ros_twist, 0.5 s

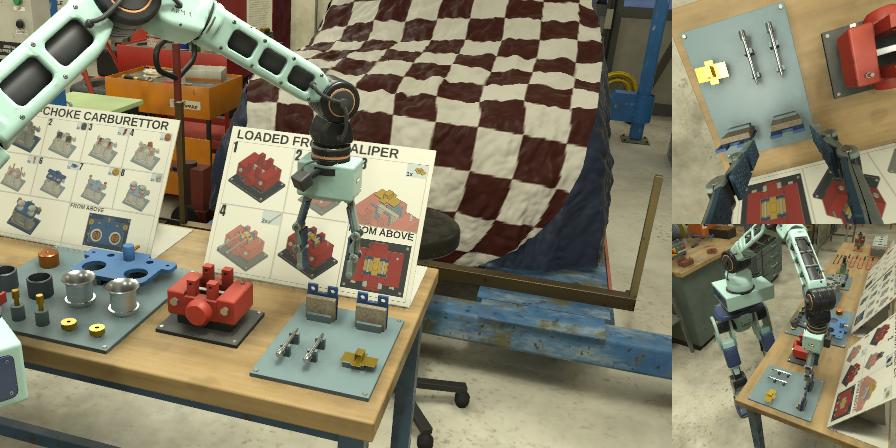R 625 -3 110, 0 -1 -100, -56 83 0, 74. Base. Camera -87 -872 627, 60 71 -37, 78 -63 4

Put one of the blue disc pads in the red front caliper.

twist: {linear: {x: -0.010, y: 0.004, z: -0.068}, angular: {x: 0.00, y: 0.00, z: 0.00}}
gripper: {position: 0.073}
cmd_vel: {linear: {x: 0.000, y: 0.000}, angular: {z: 0.000}}
